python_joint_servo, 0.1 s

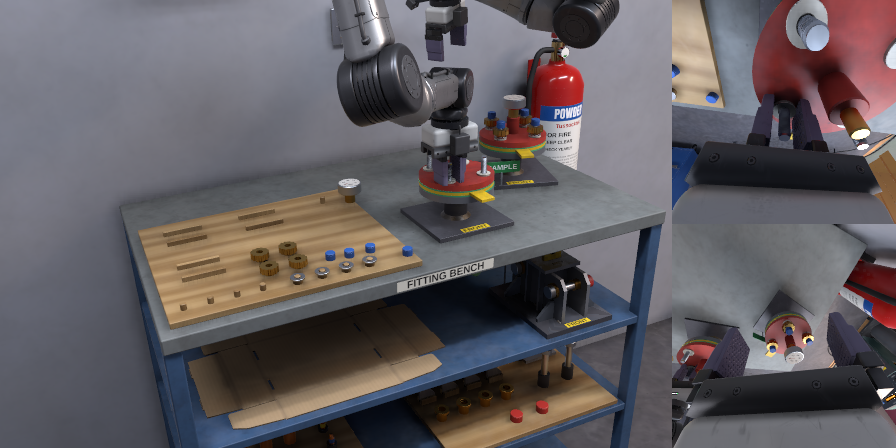R joints 8 22 -22 112 15 -108 0, 417 -243 292, 10 -13 -99, 43 -89 16, 94. L joints -23 1 -50 96 -17 -81 47, 104 -36 118, 0 0 -100, -7 -100 0, 25. Torso joints 716. Base. Camera -942 685 609, 83 -37 -42, -44 -90 -6
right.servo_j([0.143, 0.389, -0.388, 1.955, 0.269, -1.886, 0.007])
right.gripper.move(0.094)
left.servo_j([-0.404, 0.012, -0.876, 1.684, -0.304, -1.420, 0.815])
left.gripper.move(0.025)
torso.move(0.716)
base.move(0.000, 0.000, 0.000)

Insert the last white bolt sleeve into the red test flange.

left.gripper.move(0.036)
